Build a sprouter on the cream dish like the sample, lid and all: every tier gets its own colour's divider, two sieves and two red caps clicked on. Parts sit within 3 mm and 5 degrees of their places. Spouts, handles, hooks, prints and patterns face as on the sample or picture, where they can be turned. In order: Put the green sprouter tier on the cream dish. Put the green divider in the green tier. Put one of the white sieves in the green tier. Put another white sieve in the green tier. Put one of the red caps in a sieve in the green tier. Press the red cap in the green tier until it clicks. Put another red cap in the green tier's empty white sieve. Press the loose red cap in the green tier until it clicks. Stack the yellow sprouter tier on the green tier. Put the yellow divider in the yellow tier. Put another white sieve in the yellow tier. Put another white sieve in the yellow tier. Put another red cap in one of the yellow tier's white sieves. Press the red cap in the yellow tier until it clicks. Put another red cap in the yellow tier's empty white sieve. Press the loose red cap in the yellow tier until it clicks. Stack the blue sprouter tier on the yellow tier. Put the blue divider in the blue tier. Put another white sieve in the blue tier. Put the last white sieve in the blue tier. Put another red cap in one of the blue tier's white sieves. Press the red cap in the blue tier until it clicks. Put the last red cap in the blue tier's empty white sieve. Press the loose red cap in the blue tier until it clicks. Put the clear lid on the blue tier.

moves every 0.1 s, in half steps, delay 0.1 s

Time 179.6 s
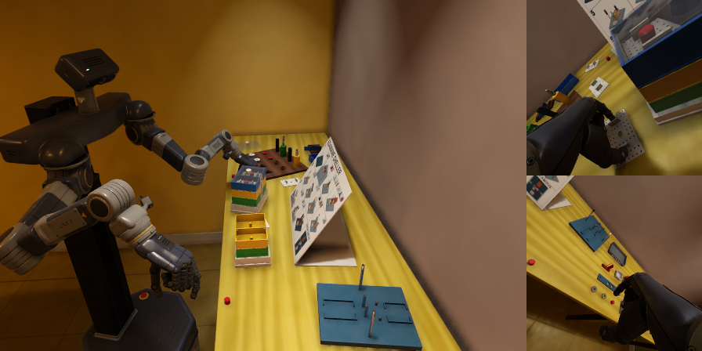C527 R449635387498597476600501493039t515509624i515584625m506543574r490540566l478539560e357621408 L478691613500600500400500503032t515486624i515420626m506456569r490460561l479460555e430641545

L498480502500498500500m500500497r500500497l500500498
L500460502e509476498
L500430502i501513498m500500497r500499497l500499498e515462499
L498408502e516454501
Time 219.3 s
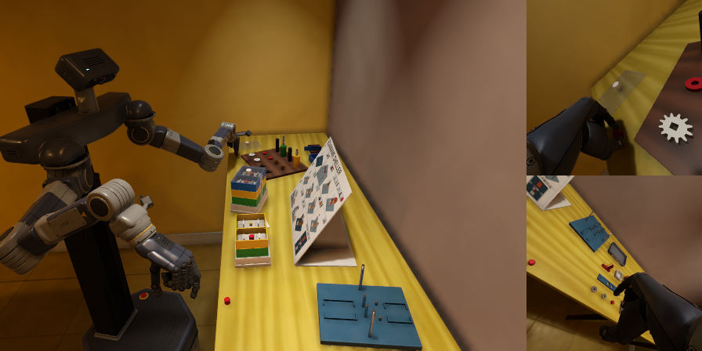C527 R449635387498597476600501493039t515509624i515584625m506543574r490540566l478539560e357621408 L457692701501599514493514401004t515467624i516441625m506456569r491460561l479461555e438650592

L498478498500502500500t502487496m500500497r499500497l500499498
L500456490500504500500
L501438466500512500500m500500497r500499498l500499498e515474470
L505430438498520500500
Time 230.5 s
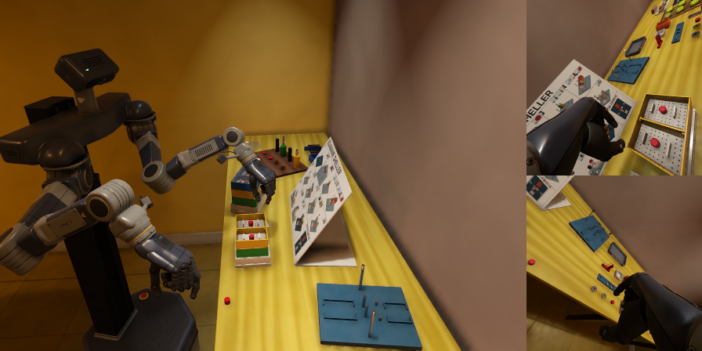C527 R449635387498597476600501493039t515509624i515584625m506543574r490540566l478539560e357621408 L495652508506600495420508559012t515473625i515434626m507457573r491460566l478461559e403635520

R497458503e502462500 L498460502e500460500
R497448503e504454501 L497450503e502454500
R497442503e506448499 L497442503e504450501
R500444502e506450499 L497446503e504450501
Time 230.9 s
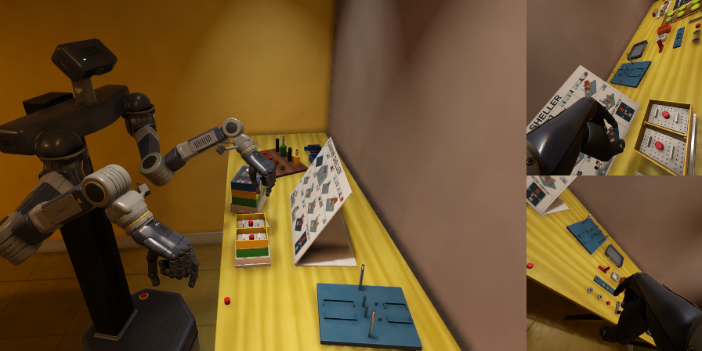C527 R449624387498597476600501493039t515509624i515584625m506543574r490540566l478539560e358611408 L495641508507600495420508559012t515473625i515434626m507457573r491460566l478461559e404625520

R500452502e504456501 L498454502e502454500
R497456503e502458500 L498456502e502456500
R497458503e500460500 L500458502e502458500
R497466503e500464500 L499466504e502464502
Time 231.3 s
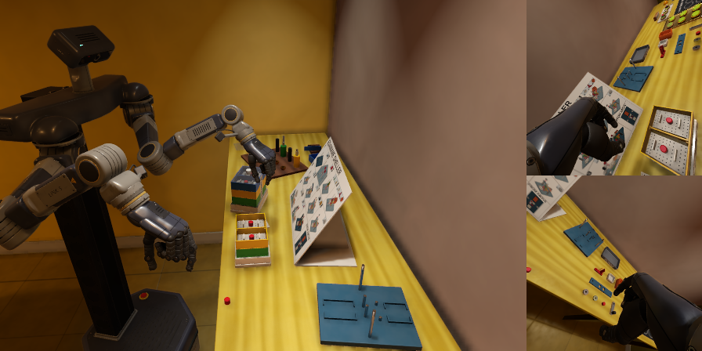C527 R449614387498597476600501493039t515509624i515584625m506543574r490540566l478539560e358601408 L495631508506600495420508559012t515473625i515434626m507457573r491460566l478461559e404615520

R497480503e500478500 L497482503e500476502
Re502492500
R500500502
hold
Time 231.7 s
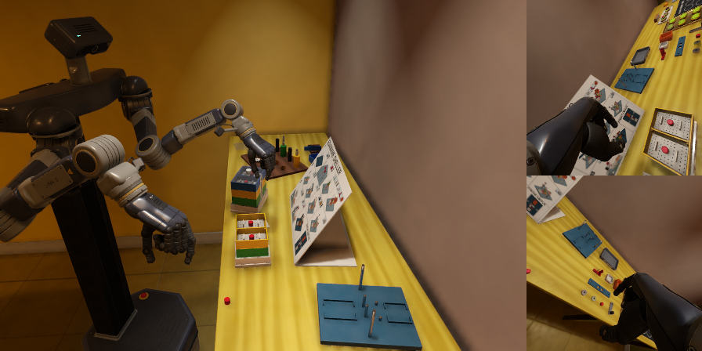C527 R449612387498597476600501493039t515509624i515584625m506543574r490540566l478539560e357598408 L495629508506600495420508559012t515473625i515434626m507457573r491460566l478461559e403612520

hold
hold
B501503498
B505511493
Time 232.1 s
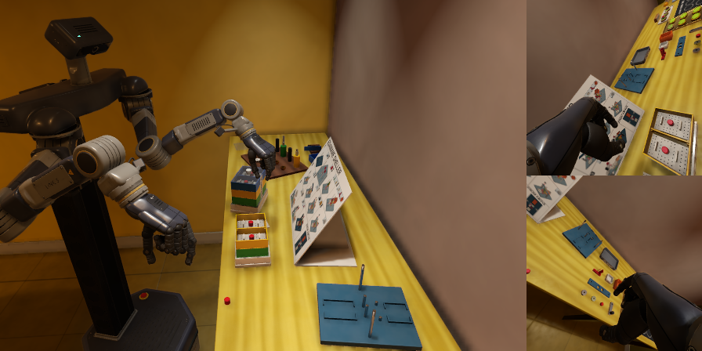C527 R449612387498597476600501493039t515509624i515584625m506543574r490540566l478539560e357598408 L495629508506600495420508559012t515473625i515434626m507457573r491460566l478461559e403612520

B511523486
L504500509 B516534480
B520543475
B523549471
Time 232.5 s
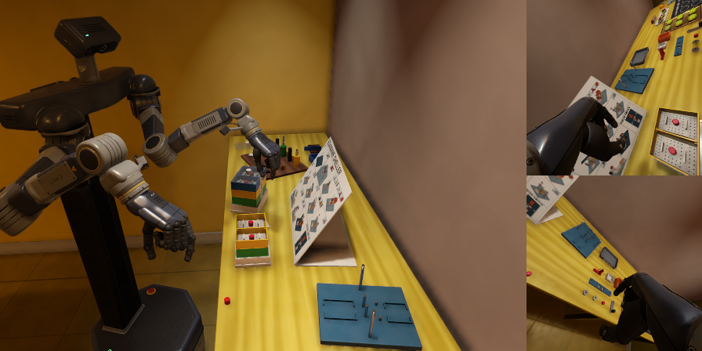C527 R450612393496597476599501488039t515509624i515584625m506543574r490540566l478539560e359598420 L502629511506600495423508564012t515473625i515434626m507457573r491460566l478461559e412612529

B526554468
B527557466
B527557465
B526554466
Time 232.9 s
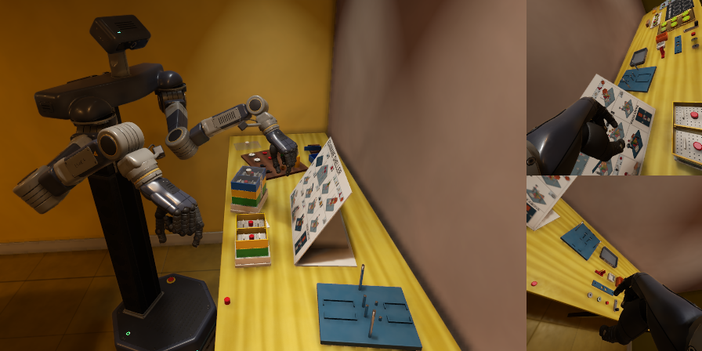C527 R451612404494597477597501477039t515509624i515584625m506543574r490540566l478539560e364598440 L516629516506600494430508571012t515473625i515434626m507457573r491460566l478461559e427612543

B524550469
B521544473
B517536478
B512526484
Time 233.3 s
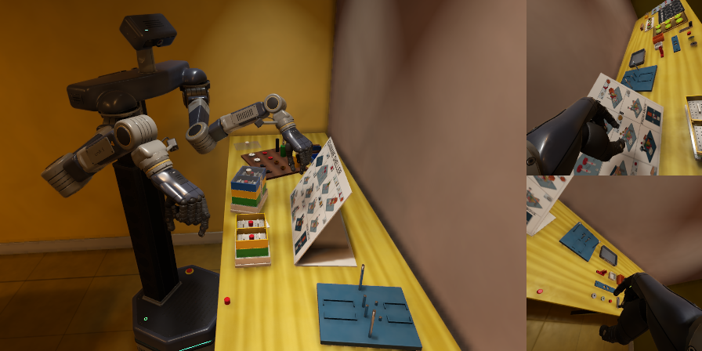C527 R453612413492597477595501469039t515509624i515584625m506543574r490540566l478539560e369598456 L527629519505600493437508577012t515473625i515434626m507457573r491460566l478461559e441612553

B507516491
hold
hold
hold
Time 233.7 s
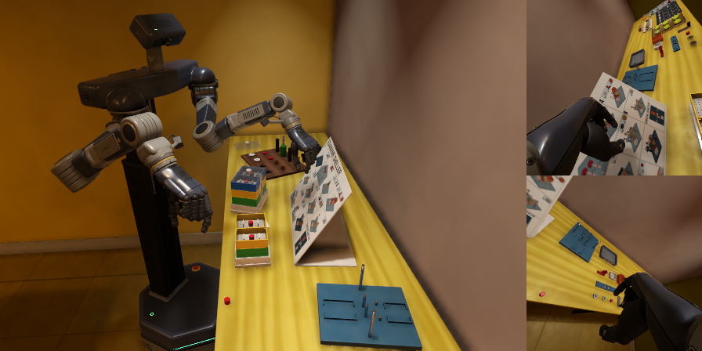C527 R453612414492597477595501468039t515509624i515584625m506543574r490540566l478539560e370598459 L529629519505600493438508578012t515473625i515434626m507457573r491460566l478461559e443612555

hold
hold
hold
hold
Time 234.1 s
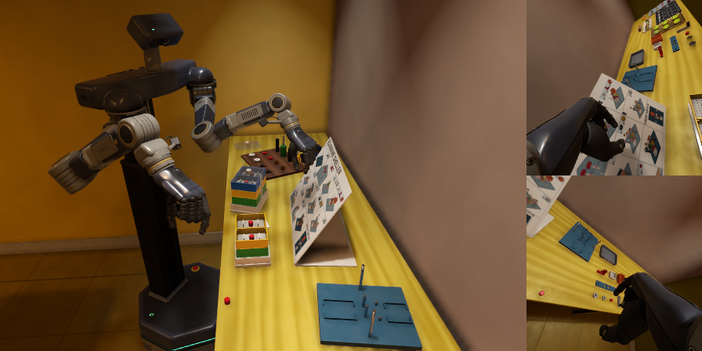C527 R454612414491597478595501468039t515509624i515584625m506543574r490540566l478539560e370598459 L529629519505600494438508578012t515473625i515434626m507457573r491460566l478461559e444612555

hold
hold
hold
R501498504
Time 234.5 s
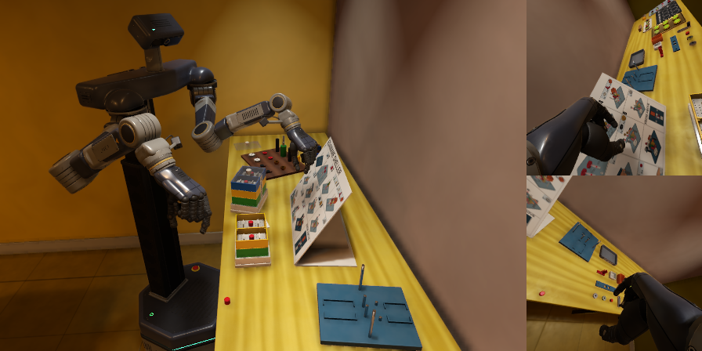C527 R453612414492597478595501468039t515509624i515584625m506543574r490540566l478539560e370598459 L529629519505600493438508578012t515473625i515434626m507457573r491460566l478461559e444612555

hold
hold
hold
hold
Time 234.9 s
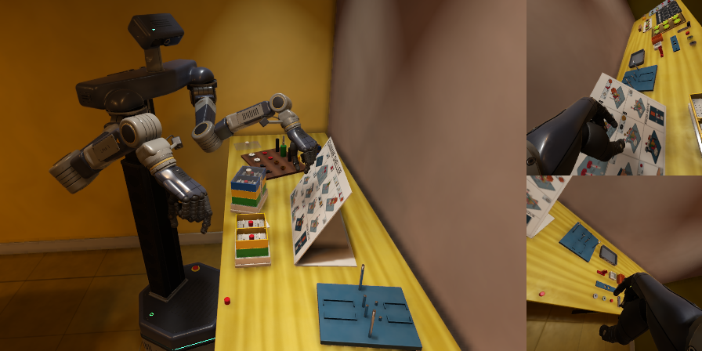C527 R454612414491597478595501468039t515509624i515584625m506543574r490540566l478539560e370598459 L529629519505600493438508578012t515473625i515434626m507457573r491460566l478461559e444612555

L499498524500496500500
L500500547500490500500
L503500572498484500500
L503500591498480500500
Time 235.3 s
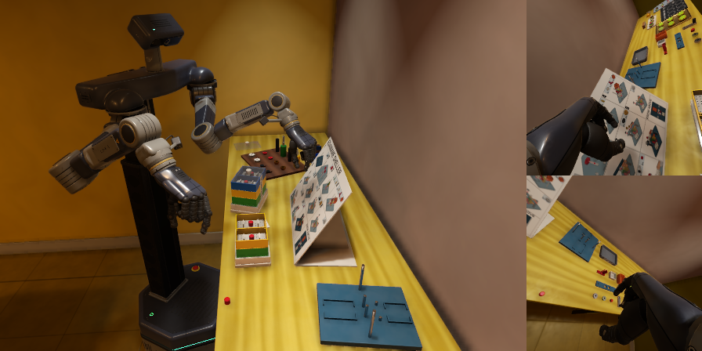C527 R454612414492597478595501468039t515509624i515584625m506543574r490540566l478539560e370598459 L529629528506600493432509573012t515473625i515434626m507457573r491460566l478461559e443614556

L505502601500478500500e495514503
L506504606500476500500e499510504
L508504606500474500500e507512506
L509506608500474500500e515514507
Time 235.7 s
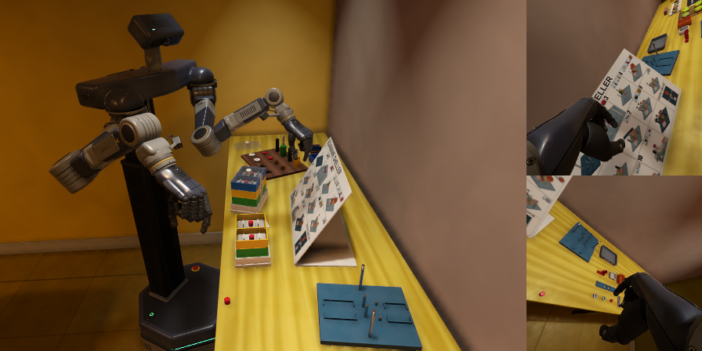C527 R454612414492597478595501468039t515509624i515584625m506543574r490540566l478539560e370598459 L530630550507600494420510559012t515473625i515434626m507457573r491460566l478461559e442617557

L511508609500476500500e523514509
L514510607500476500500e527510510
L516512606502476498500e528508510
L518514604502474498500e532508511
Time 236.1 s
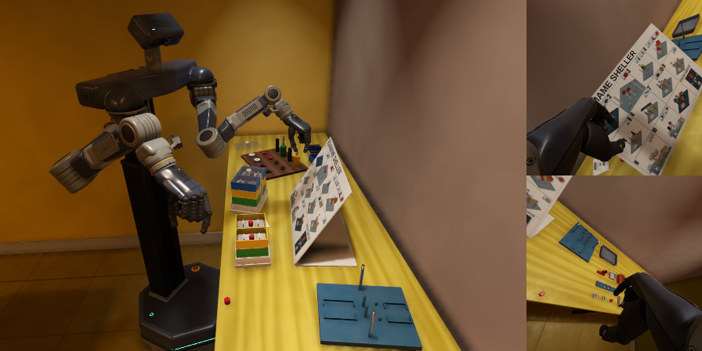C527 R454612414492597478595501468039t515509624i515584625m506543574r490540566l478539560e370598459 L533632574509599495411510544012t515473625i515434626m507457573r491460566l478461559e448620559

L520516605500474500500
L523520603500476500500
L525524602500476498500
L527526600500476498500e544508522
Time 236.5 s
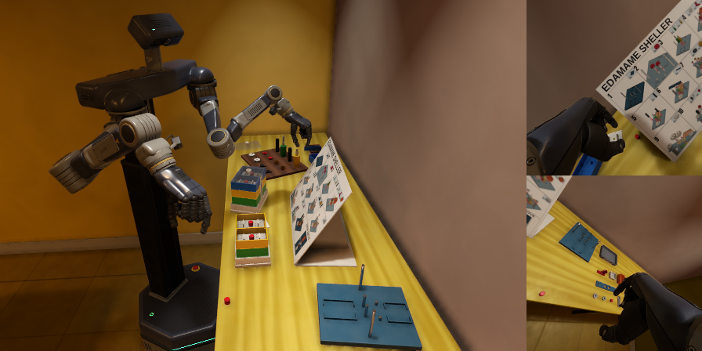C527 R454612414492597478595501468039t515509624i515584625m506543574r490540566l478539560e370598459 L538637596510599497404511526012t515473625i515434626m507457573r491460566l478461559e457622563

L532528599500474500500e548504525
L535530595500474498500e547508529
L540536590500476498500e544512532
L543540587500478498500e543512536
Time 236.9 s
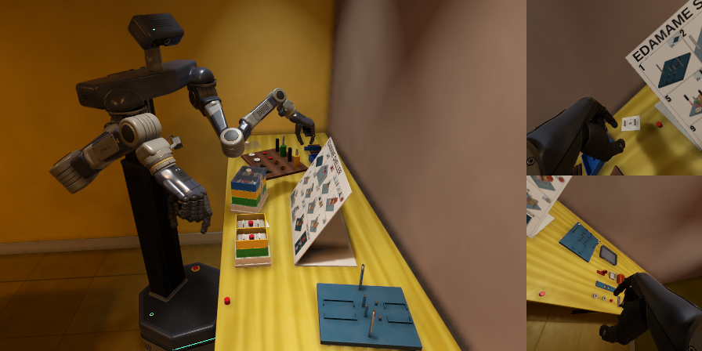C527 R454612414492597478595501468039t515509624i515584625m506543574r490540566l478539560e370598459 L545643615511599499401511509012t515473625i515434626m507457573r491460566l478461559e465623568

L545544585500478498500e543510538
L548548582500478498500e541512539
L551550578500478498500e538510541
L553550577500478498500e538508543
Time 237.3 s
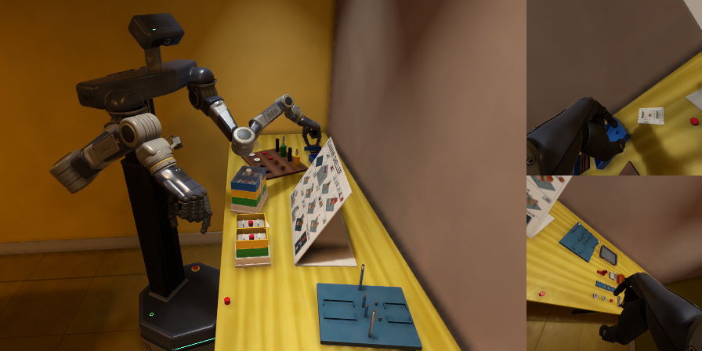C527 R454612414492597478595501468039t515509624i515584625m506543574r490540566l478539560e370598459 L556654635512599501401512491012t515473625i515434626m507457574r491460566l478461559e477626579

L553552575500478498500e537508545
L553552575500478498500e537508547
L551554575500478498500e534506550
L548556570500480498500e530506551
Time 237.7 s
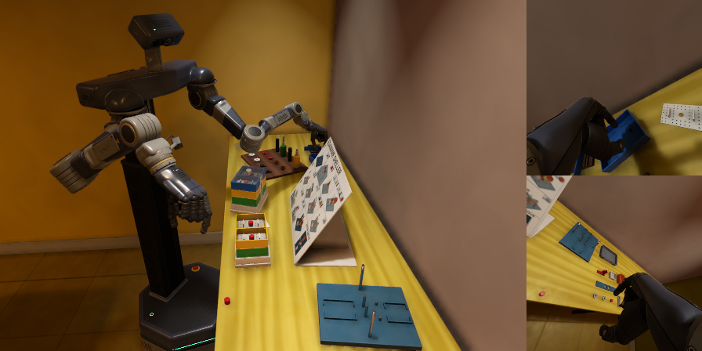C527 R454612414492597478595501468039t515509624i515584625m506543574r490540566l478539560e370598459 L568666652512599503404512474012t515473625i515434626m507457574r491460566l478461559e486627590

L541554558500484498500e523508546
L530550543500488498500e515508536
L516540522502494498500
L505526505502498498500
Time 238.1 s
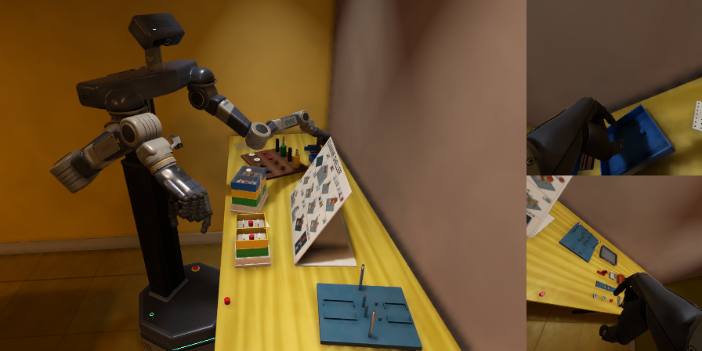C527 R454612414491597477595501468039t515509624i515584625m506543574r490540566l478539560e370598459 L575677662512599504407512466012t515473625i515434626m507457574r491460566l478461559e489629598

L498512500
hold
hold
hold
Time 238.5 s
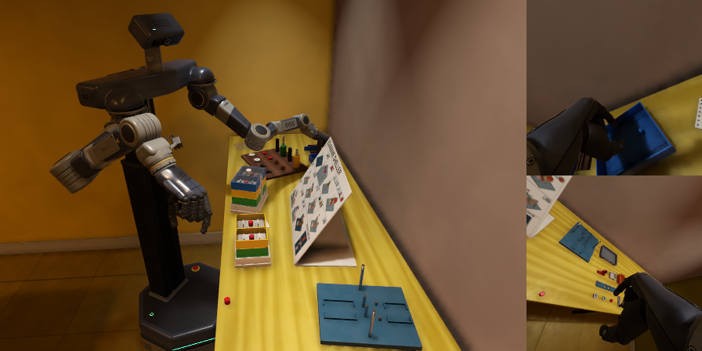C527 R454612414492597477595501468039t515509624i515584625m506543574r490540566l478539560e370598459 L575679661512599505407513465012t515473625i515434626m507457574r491460566l478461559e489630598

L500500502i500499500
Lt500507501i499489500m499499505r499500501
Lt498527501i499469498m498488524r499501512l501501506
Lt498546494i502450489m496454540r497477541l499494528
Lt500552484i504453485m497423530r497434546l495461545
Lt500538483i504466484m498425510r497417528l490421524
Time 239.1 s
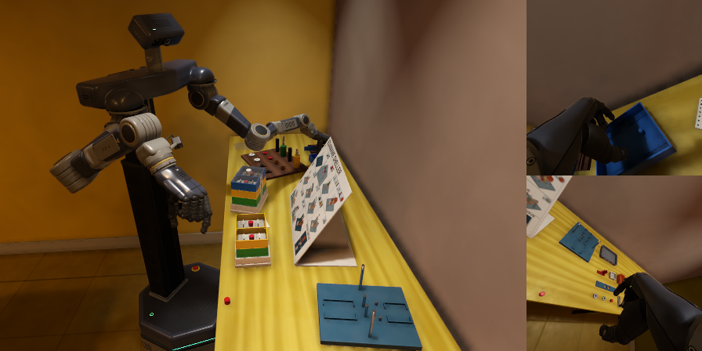C527 R454612414491597478595501468039t515509624i515584625m506543574r490540566l478539560e370598459 L575679661512599505407513465076t514506624i515396621m504433608r489453594l480461577e489630598

Lt500521486i505482489m501453494r500435502l490424500
Lt501508493r501470491l498453482
Lt501503496r501486492l501486489
L498500502t501498502i500505504m501504504r500500502l503500500
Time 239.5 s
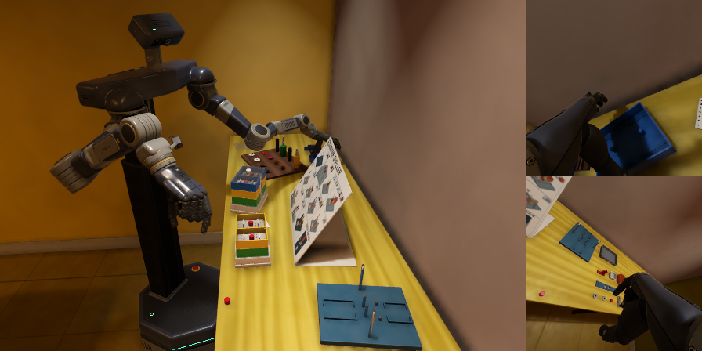C527 R454612414491597477595501468039t515509624i515584625m506543574r490540566l478539560e370598459 L575679661512599505407513465096t514535608i521370607m504371609r488376608l469381590e489630598

L498510502t500488509i500512510m500512510r500508508l502506506
L498522500i500512510m500512510
L498530500t500493506i500501500m500500499r500503503l500501501
L498534500t500496501i500501499m500499498r500502501l500501501
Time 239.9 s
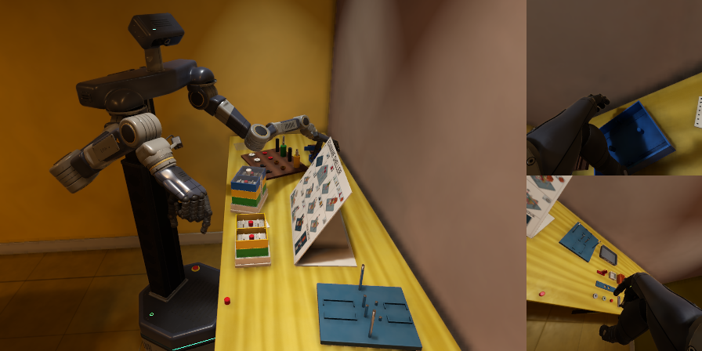C527 R454612414492597477595501468039t515509624i515584625m506543574r490540566l478539560e370598459 L575682661512599505407513465096t515526615i521381616m504381618r488381615l471385594e488632599

L500528502t500502498i500503502m500503502
L500520502t500499500i500509507m500510508r500506504l501506505
L498512502t500491506i500509507m500511508r500512507l501510508
L498506500t500489507i500512507m500512507r500512506l500510508
